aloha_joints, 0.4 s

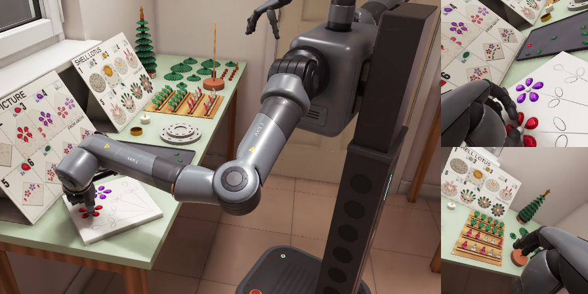R joints 69 131 -55 130 -71 56 -156, 419 -299 1096, 0 1 -100, 100 0 0, 96, tips 17 -13 122, 29 106 123, 6 107 125, -18 107 121. L joints -10 58 15 93 82 -64 -34, 470 531 789, -2 -7 -100, -92 39 -1, 4, tips 17 -32 108, 25 -61 109, 6 -44 74, -13 -40 67. Torso joints 601. Camera -252 1021 1455, 46 -73 -50, -83 -55 3
[-0.179, 1.005, 0.256, 1.627, 1.435, -1.125, -0.594, 0.04, 0.017, -0.032, 0.108, 0.025, -0.061, 0.109, 0.006, -0.044, 0.074, -0.013, -0.040, 0.067, 1.201, 2.291, -0.961, 2.262, -1.245, 0.979, -2.714, 1.00, 0.017, -0.013, 0.122, 0.029, 0.106, 0.123, 0.006, 0.107, 0.125, -0.018, 0.107, 0.121, 0.601]

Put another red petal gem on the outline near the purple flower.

[-0.215, 1.020, 0.279, 1.750, 1.456, -1.170, -0.574, 0.04, 0.017, -0.032, 0.108, 0.025, -0.061, 0.109, 0.006, -0.044, 0.075, -0.013, -0.041, 0.067, 1.201, 2.291, -0.962, 2.261, -1.245, 0.978, -2.715, 1.00, 0.017, -0.013, 0.122, 0.029, 0.106, 0.124, 0.006, 0.107, 0.125, -0.018, 0.107, 0.121, 0.601]
